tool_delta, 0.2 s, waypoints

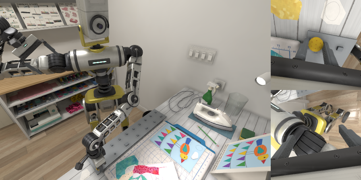R -431 225 605, 50 83 24, -54 52 -67, 110. L -205 708 356, 0 100 0, -65 0 76, 35. Base. Camera 1489, -1 54 84, 100 2 0

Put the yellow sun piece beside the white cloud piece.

R500500500 L499499498500500500492 B500500500
